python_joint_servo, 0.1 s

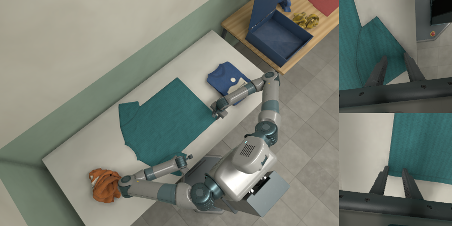R joints 59 61 -98 130 55 -75 -16, 380 -301 827, 0 0 -100, 100 2 0, 37. L joints 63 41 -116 143 42 -83 21, 277 182 827, 0 0 -100, -100 -2 0, 46. Torso joints 804. Base. Camera 192 337 2425, 26 -22 -94, -66 -75 -1
right.servo_j([1.034, 1.072, -1.707, 2.273, 0.962, -1.301, -0.283])
right.gripper.move(0.037)
left.servo_j([1.103, 0.721, -2.031, 2.502, 0.739, -1.448, 0.371])
left.gripper.move(0.046)
torso.move(0.804)
base.move(0.000, 0.000, 0.000)

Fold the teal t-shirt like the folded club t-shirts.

right.servo_j([1.026, 1.066, -1.709, 2.257, 0.955, -1.291, -0.288])
left.servo_j([1.097, 0.721, -2.034, 2.486, 0.732, -1.437, 0.362])
